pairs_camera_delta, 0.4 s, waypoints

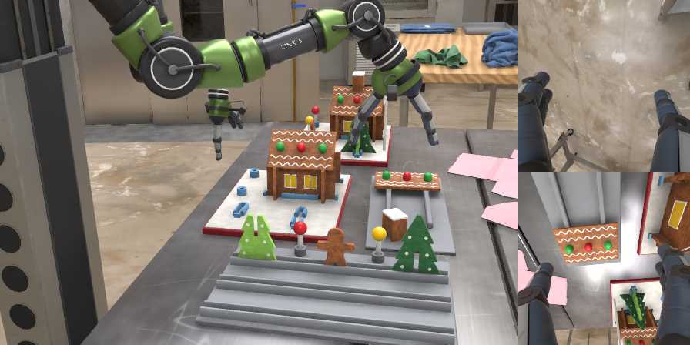R 258 -69 1135, 5 89 46, -98 -5 21, 126, tips 0 -75 145, 12 74 147, -12 74 146. L -93 -100 1796, 18 74 65, -34 67 -66, 126, tips 0 75 145, 12 -74 147, -12 -74 147. Base. Camera 1334, -3 -94 -35

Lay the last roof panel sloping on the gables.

R: position x=+37 y=+53 z=+28 rotation rx=-6.9 ry=-0.2 rz=+0.9 thumb thumb_x=+0 thumb_y=+1 thumb_z=+0 | L: position x=+0 y=+0 z=+0 | base forward=+0 left=+0 turn_left=+0.0
